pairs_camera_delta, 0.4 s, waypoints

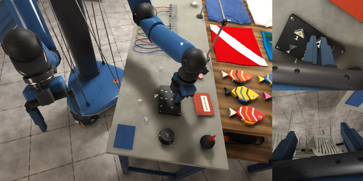R -219 86 492, 20 87 46, 92 -33 20, 94. L 173 32 703, -3 56 83, 30 80 -52, 9. Camera 623, 3 -56 -83

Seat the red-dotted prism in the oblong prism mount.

R: position x=+0 y=+1 z=+0 rotation rx=+0.1 ry=+0.1 rz=+0.0 | L: position x=+0 y=+1 z=+2 rotation rx=+0.1 ry=+0.0 rz=+0.0 grip=+12
